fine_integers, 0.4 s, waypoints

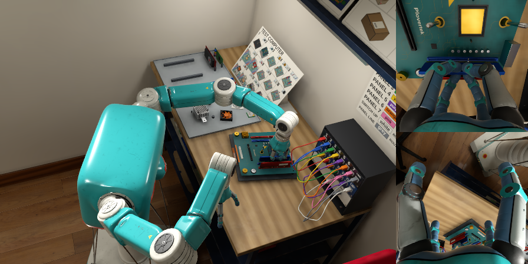R 367 -177 242, 0 -1 -100, -24 97 -1, 126, tips 0 -73 123, 72 0 123, 0 72 123, -72 0 123. L 614 199 84, -1 1 -100, 56 83 0, 6, tips 0 8 122, 9 0 122, 0 -11 122, -11 0 122. Base. Camera 312 -854 1326, -2 68 -73, 99 9 5
36727,-17655,24156,3754,-31190,83,12610,0,-7257,12321,7239,0,12327,0,7238,12328,-7240,0,12327,61446,19858,8364,-9106,-29916,-131,601,0,825,12239,894,0,12197,0,-1115,12231,-1115,0,12233,0,0,0

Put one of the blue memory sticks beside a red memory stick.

36717,-17652,24154,3754,-31194,87,12610,0,-7253,12323,7235,0,12329,0,7235,12329,-7235,0,12329,61517,19921,7102,-9139,-30028,108,0,0,-868,11073,-1106,-150,10894,100,1170,10800,1386,-200,10433,-20,1,1
